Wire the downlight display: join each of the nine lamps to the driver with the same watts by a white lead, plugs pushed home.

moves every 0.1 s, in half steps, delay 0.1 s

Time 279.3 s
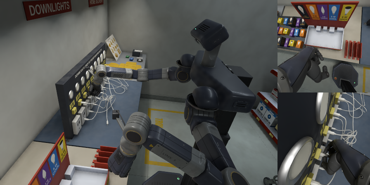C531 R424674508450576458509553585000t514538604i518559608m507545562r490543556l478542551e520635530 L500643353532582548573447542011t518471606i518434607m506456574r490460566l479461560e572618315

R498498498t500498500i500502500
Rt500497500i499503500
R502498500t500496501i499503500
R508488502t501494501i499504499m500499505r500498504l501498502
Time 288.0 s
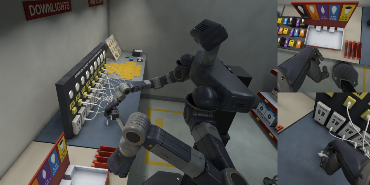C531 R468704487516596477402518508000t517536605i519556607m507545562r490543556l478542551e549657543 L500643353532582548573447542011t518471606i518434607m506456574r490460566l479461560e572618316

R482496482494536494500e470500478
R482496482492536494500e472498478
R480496482492536494500e472500476
R482498480492536496500
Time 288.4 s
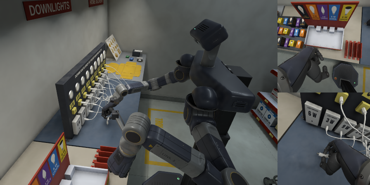C531 R464703483514594468409525533000t517536605i519556607m507545562r490543556l478542551e543657538 L500643353532582548573447542011t518471606i518434607m506456574r490460566l479461560e572618316

R482500482492536496500
R482500482492536496500
R482502482492536496500
R480504482490536498500
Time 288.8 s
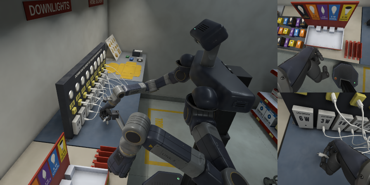C531 R459703478507591459422530554000t517536605i519556607m507545562r490543556l478542551e538659532 L500643353532582548573447542011t518471606i518434607m506456574r490460566l479461560e572618316

R480504482490536498500e478500474
R482504482490536498500e476496474
R482502482490536498500t505526481i506475481
R482502482490536500500
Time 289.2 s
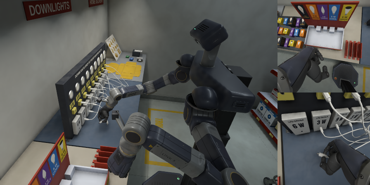C531 R454704473497588452440537571000t517536605i519556607m507545562r490543556l478542551e534659526 L500643353532582548573447542011t518471606i518434607m506456574r490460566l479461560e572618316

R482504480492538500500
R480504480492538500500
R480502482490538502500
R480502482490536504500
